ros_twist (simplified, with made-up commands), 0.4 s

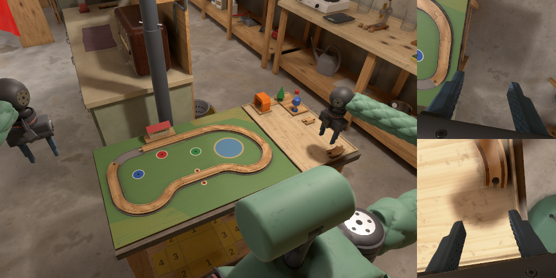R 509 -576 111, 0 0 -100, -100 -4 0, 54. L 620 477 365, 0 0 -100, -1 100 0, 54. Base. Camera -121 265 965, 67 -29 -68, -41 -91 -2

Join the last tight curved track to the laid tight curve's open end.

right_twist: {linear: {x: -0.054, y: -0.161, z: -0.113}, angular: {x: 0.00, y: 0.01, z: 0.33}}
right_gripper: {position: 0.054}
left_twist: {linear: {x: 0.000, y: -0.001, z: 0.000}, angular: {x: 0.01, y: 0.00, z: 0.00}}
left_gripper: {position: 0.054}
cmd_vel: {linear: {x: 0.000, y: 0.000}, angular: {z: 0.002}}
